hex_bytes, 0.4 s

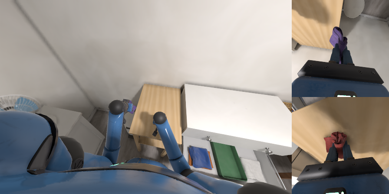R 116 732 305, 16 96 23, -95 9 29, 20. L -119 596 388, 12 82 56, -98 0 20, 12. Base. Head 11 52. Camera 1054, 0 78 62, 100 0 0

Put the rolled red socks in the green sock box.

7FA7EC7FF7E8801807E76800800800800800800EE4800800800800800
